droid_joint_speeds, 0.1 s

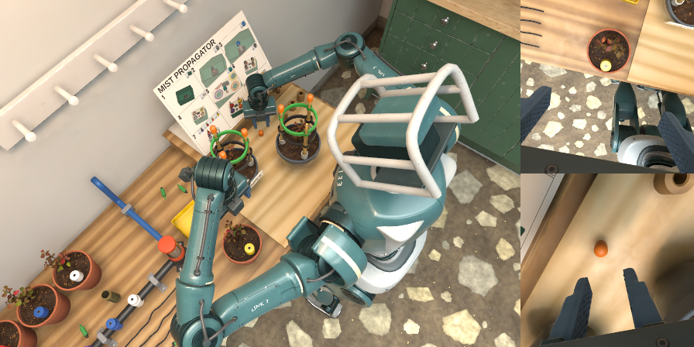R joints 90 21 -107 75 -83 73 -84, 528 -101 104, -3 2 -100, -68 -73 0, 34. L joints 134 69 -89 123 129 -115 63, 279 280 422, 0 0 -100, 0 -100 0, 110. Torso joints 426. Base. Camera -17 431 1258, 33 -29 -90, -77 -64 -7

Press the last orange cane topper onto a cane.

[-0.16, -0.09, -0.04, -0.17, -0.07, -0.12, -0.05, 0.69, 0.00, 0.00, 0.00, 0.01, 0.00, 0.00, 0.01, 0.00, 0.000, 0.000, 0.000, 0.00]
